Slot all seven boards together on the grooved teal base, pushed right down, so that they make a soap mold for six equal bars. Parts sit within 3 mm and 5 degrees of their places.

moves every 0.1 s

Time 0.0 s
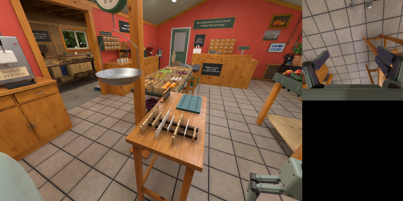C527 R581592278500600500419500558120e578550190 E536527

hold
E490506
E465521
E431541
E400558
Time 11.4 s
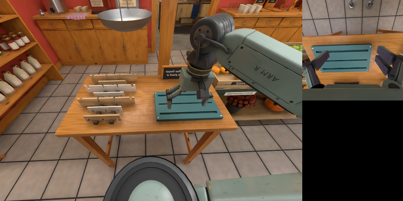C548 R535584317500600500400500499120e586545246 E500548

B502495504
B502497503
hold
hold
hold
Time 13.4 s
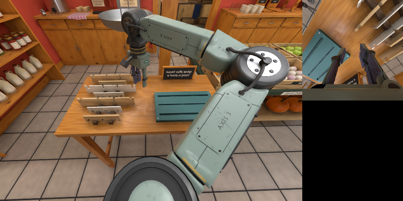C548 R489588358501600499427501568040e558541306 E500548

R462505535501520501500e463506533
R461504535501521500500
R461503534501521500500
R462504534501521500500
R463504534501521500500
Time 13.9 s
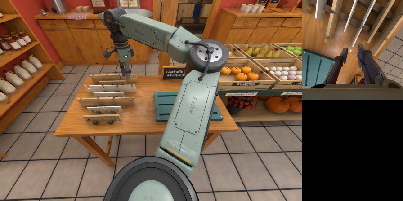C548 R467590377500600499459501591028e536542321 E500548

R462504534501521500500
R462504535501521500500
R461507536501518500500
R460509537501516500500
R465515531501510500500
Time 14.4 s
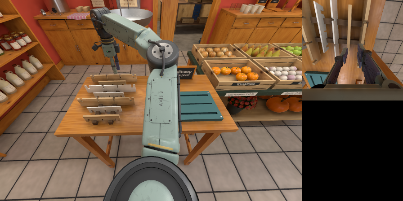C548 R447593395500600499492501600028e507547330 E500548

R475519523501505500500
R486519514
R495514507
R499508502
hold
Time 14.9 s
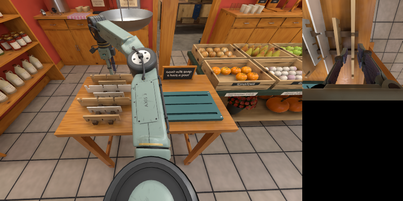C548 R439600401501600499496501600028e495553332 E500548

hold
hold
hold
R500506500
R500513500
R500522500
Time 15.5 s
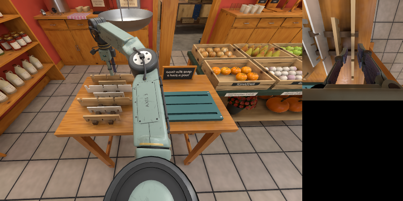C548 R439602401500600500496500600028e497554332 E500548

R500527500
R500525500
R500518500501500501473
R500510500
R500505500500500500500
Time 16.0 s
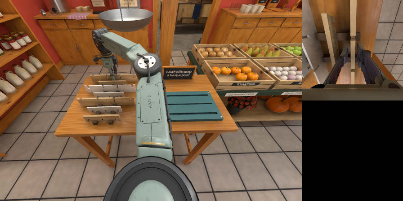C548 R439613401500600500496500600025e500558334 E500548

hold
hold
hold
hold
hold
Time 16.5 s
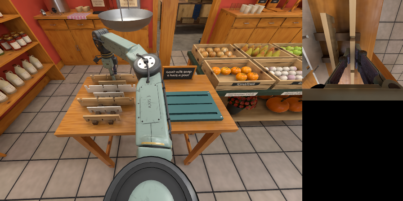C548 R439614401500600500496500600010e499558334 E500548

R500493500
R500485500
R502474499
R507467497
R521466493
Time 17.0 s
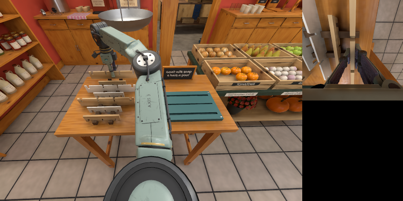C548 R441605401500600500496500600009e499554333 E500548

R536472488
R548483485
R552492483
R554498482
R552500482499500501500
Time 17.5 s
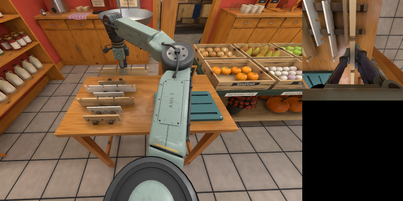C548 R463597393500600501496499600009e524547327 E500548

R554500482
R554500482
R553500482
R553500482
R553500482e539496471
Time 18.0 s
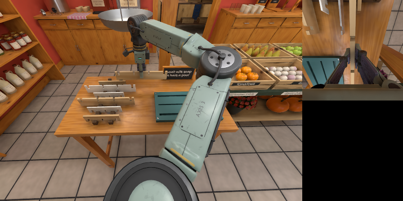C548 R490597384499600501496499600009e549545316 E500548

R554500482e537497469
R553500482499500501500e535499468
R553500482
R553500482
R552500482
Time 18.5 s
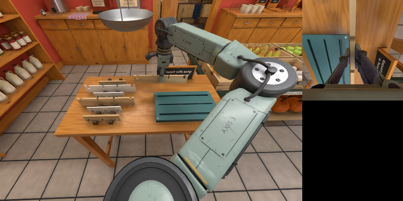C548 R517597375498600500496500600009e567545299 E500548

R552500482
R552501483
R551507483500500500500
R545514485
R532521489
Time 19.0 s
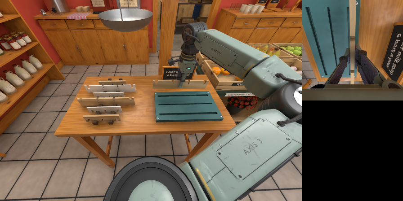C548 R543600367498600501496499600009e579548283 E500548

R519524494
R507521497
R502514499500500500500
R500506500
hold
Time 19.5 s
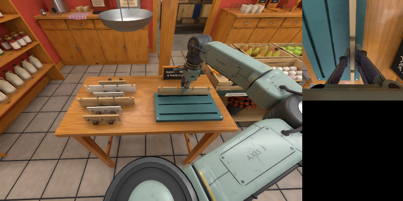C548 R548608365498600500496500600009e582553280 E500548

hold
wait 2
R499500500
R499502499500500501500
R499504499
R501505499
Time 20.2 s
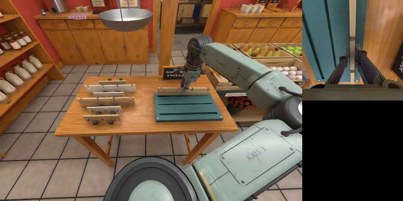C548 R548609365497600500496500600009e582553280 E500548

R502505500
R503503501
R503503501
R503504501500500499500
R503505501500500498500
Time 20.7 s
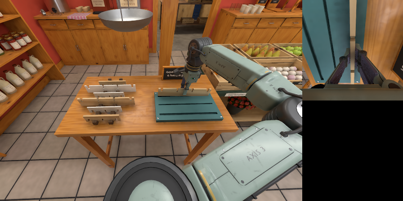C548 R549611365497600500496500600009e582554280 E500548

R502507501500500497500
R501508501
R500509501
R500509501
R500508500
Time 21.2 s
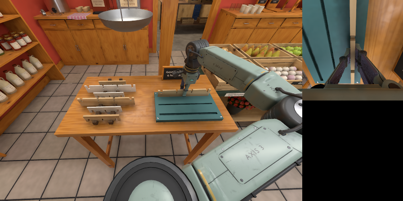C548 R548613365499600500496500600009e582554281 E500548

R500509500
R500510500
R500511500
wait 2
R500510500499500499518
R500509500
